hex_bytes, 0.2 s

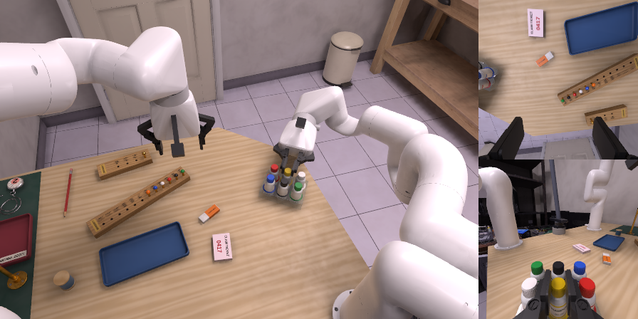R 146 682 555, -34 9 -94, -94 0 34, 19. L -138 552 511, 0 100 0, -98 0 -18, 89. Camera 1625, 0 76 65, 100 0 0

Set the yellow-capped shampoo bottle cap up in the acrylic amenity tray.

7F98007FE8008008009D8800800800800800800000
